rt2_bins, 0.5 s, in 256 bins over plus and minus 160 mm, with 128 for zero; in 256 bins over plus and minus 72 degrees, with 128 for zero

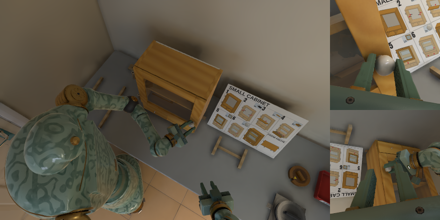R 535 -191 329, 2 66 -75, -100 5 2, 30. L 562 112 200, 88 44 -15, 33 -81 -48, 30. Base. Camera 363 -218 1181, 8 41 -91, 98 -20 -1

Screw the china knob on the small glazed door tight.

0 128 128 128 128 128 128 186 128 127 128 132 130 128 193 128 128 128
